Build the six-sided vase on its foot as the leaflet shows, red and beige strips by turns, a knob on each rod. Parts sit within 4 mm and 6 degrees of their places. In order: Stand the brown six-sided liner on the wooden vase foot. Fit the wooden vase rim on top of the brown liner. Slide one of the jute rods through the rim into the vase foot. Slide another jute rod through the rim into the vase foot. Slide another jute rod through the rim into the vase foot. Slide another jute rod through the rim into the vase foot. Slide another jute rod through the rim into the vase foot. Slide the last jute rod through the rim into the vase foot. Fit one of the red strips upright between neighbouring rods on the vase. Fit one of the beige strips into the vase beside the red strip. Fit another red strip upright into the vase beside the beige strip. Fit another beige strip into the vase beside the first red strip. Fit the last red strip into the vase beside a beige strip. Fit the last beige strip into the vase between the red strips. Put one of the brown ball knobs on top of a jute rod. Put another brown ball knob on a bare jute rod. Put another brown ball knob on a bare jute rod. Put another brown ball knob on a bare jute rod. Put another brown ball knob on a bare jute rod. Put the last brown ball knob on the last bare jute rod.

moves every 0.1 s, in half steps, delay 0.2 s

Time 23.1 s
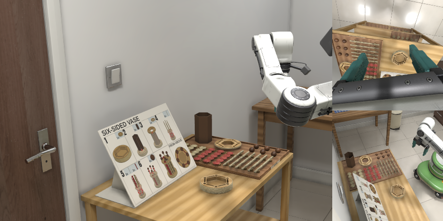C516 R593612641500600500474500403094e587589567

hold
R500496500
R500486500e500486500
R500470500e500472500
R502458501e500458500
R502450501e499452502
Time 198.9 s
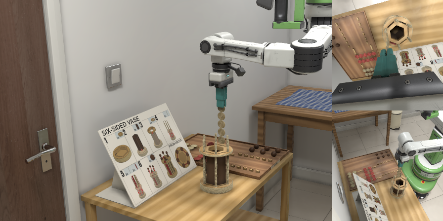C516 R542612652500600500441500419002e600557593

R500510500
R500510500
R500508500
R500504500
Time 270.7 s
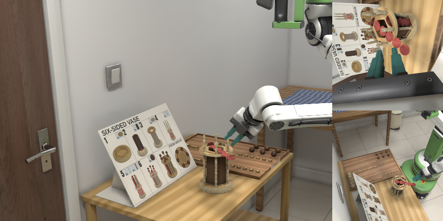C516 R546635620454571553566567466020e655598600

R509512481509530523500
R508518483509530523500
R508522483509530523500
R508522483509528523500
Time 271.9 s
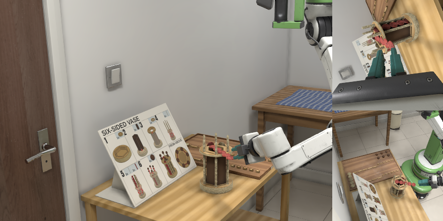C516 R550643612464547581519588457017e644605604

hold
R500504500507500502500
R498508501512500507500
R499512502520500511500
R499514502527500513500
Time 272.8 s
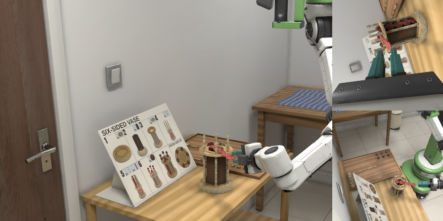C516 R550647612460523589509597479017e635612609

R494510514519500509500
R491506519514500506500
R490502524509500504500
R490500522507500502500
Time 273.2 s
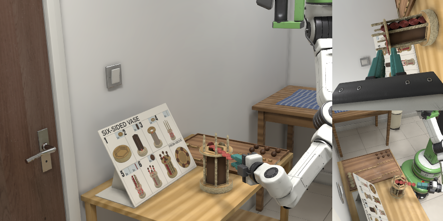C516 R549650614459504591502600496017e628615613

R495500512
R499500504
hold
R500500500500500500494
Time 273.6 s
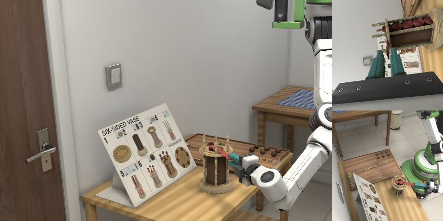C516 R547650618459500591500600500017e627616615

R500500500
hold
hold
R500500500500500500497
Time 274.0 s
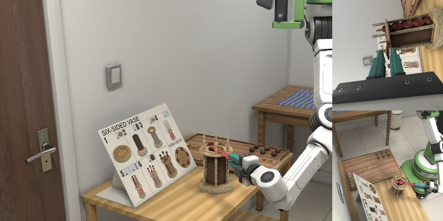C516 R547650618459500591500600500011e627616615

hold
R500498500500500500497
hold
hold
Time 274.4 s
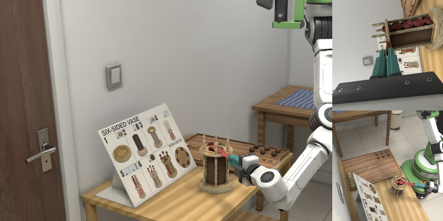C516 R547650618459500591500600500003e627616615

R500490500495500497500
R502480499488500495500e533492486
R503464497479500492500
R501454498474500489500
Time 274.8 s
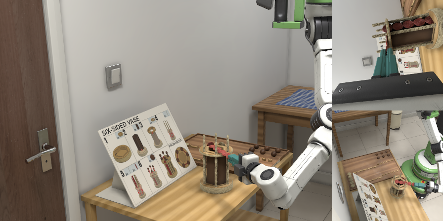C516 R547648618459503591501600498003e628616615

R500446500469500486500
R501444502467500487500
R499444504466500485500e537460462
R496444507466500485500e528452459
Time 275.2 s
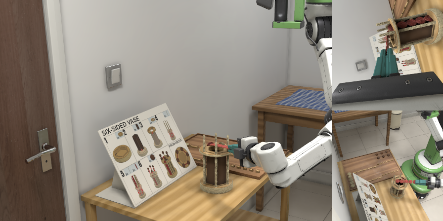C516 R547637618461528588511596474003e641611608

R495446510467502487500e513446459
R491450511466506489500
R486456510467510493500
R484462509468516497500
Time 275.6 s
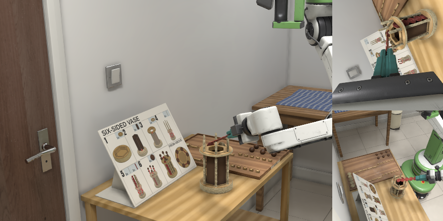C516 R546626620466553578520585451003e644599599

R481468507471520500500
R479472506473524501500
R481476507473526501500
R482480509473526501500
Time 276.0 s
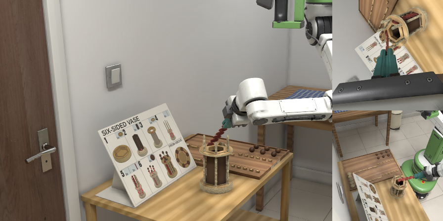C516 R542619621476568569514573433003e639591594

R482480511474526503500e458448483
R483480513474526503500
R485482515474526503500
R486484517474526503500
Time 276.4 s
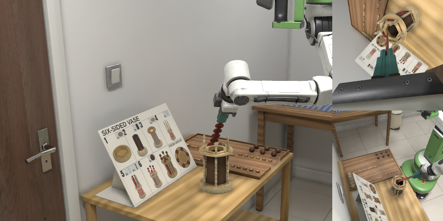C516 R538614624488582556496556417003e627577589

R489484518474526503500
R489484518473526501500
R491486519473526501500
R492488521474526503500
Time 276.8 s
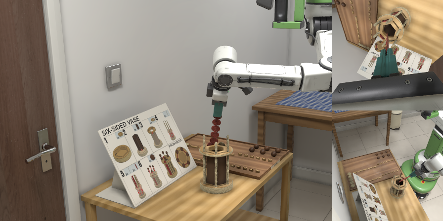C516 R535611627496591541478539410003e618568588

R494490523474526503500e467454501
R494494523474524503500
R493498521474526503500
R493502519474526503500
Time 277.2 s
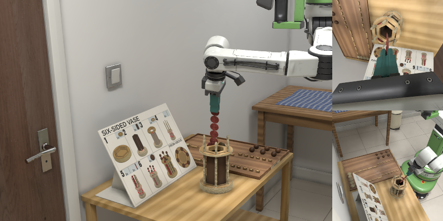C516 R533609632500597522460520410003e610559589

R492506515476522503500
R491510513480520502500
R494508508486514502500
R497506505492508500500
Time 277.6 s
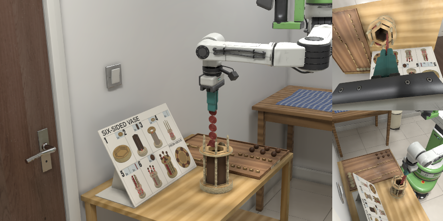C516 R532611635500600505445504417003e603554591

R499502502496504501500
R499502502498502501500
R500500500
hold
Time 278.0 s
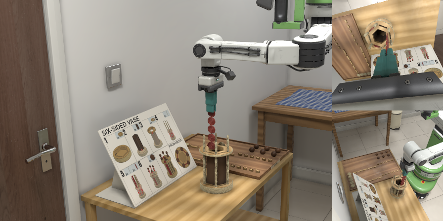C516 R531612636500600501441500419003e601553592

hold
R498500499
R494500495
R493500491
R493502491
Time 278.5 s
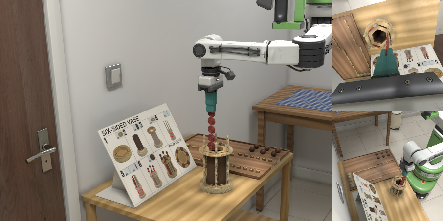C516 R531612636500600501441500419003e601553592

R496506495
R499508498
R500510500
R500510500
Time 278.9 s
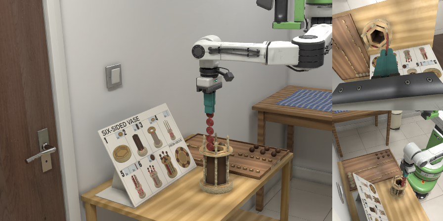C516 R530613635500600501441500419003e601554592

R500512500
hold
hold
hold
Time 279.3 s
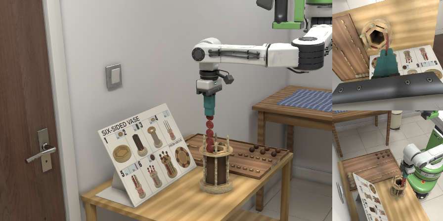C516 R530615634500600501441500419003e601555592

R500514500
R500532500e499512502
R502552501e502520501
R501564502
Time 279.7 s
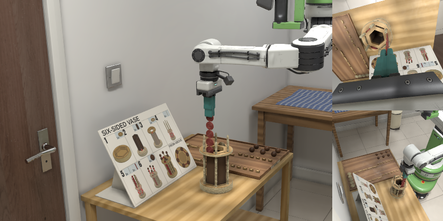C516 R530617634500600501442500419003e601557593

R500574500
R500576500
R502570499
R501562502
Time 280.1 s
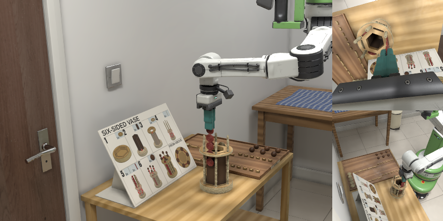C516 R530632634500600501441501419003e601565594

R500544500
R500528500e501508502
R500512500
hold
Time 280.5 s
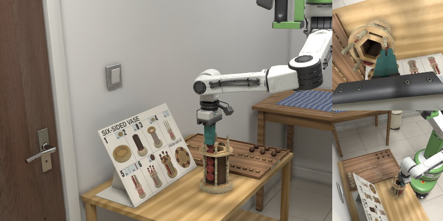C516 R530643635500600501442500419003e601571595

hold
hold
R502502499
R500504500
R500506500
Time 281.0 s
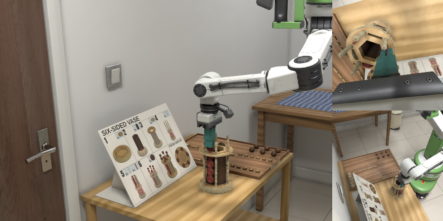C516 R530645634500600501441500419003e601570595

R500508500
R500512500
R500512500
R500510500
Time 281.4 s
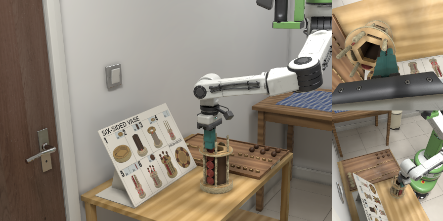C516 R530646634500600501441500419003e601571595

R500510500
R501512502
R501508502
hold
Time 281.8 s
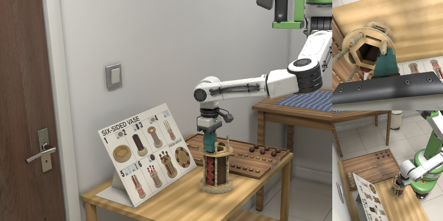C516 R530649634500600501441500419003e601573596

hold
R500498500500500500513
hold
hold
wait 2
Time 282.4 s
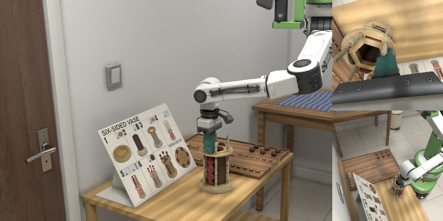C516 R530649635500600500441500419010e601573596

hold
R500494500
R500478500
R502456499
R502430499
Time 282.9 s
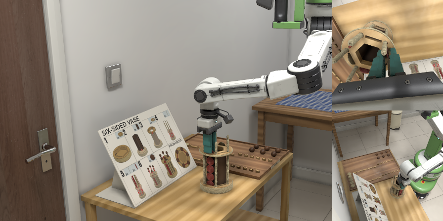C516 R530648635500600500441500419016e601572596

R499420513500496500522e495456491
R495438549500484500500e474468505
R493466583500472500500e454488522
R490486603500464500500e443504533
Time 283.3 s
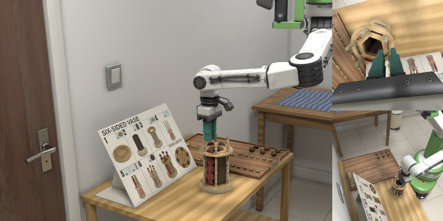C516 R530636635499600500442500418016e601566594

R492496609500462500500e439512541
R494500610502462499500e437516547
R496502609502462499500e438516551
R503506605500462500500
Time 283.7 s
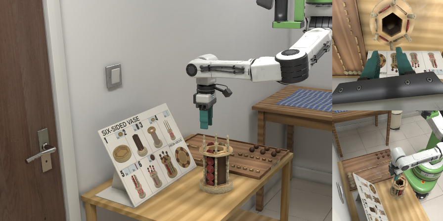C516 R528632659499600500467500406038e586567603

R515512602500462500500
R530518597500462500500
R537524591500462500500e468532547
R536532588502462499500e470532548
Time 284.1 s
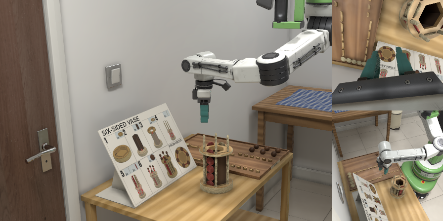C516 R529633681499600500495500400038e576572614

R524538583502462499500
R502544580500462500500
R482546580500462500500
R463548581500462500500
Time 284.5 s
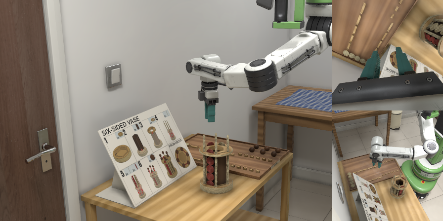C516 R535640697500600500519500402038e571578622

R452550580500464500500
R446550578501464502500e470522590
R443550577501462502500e472516591
R441550577502462501500e476516598
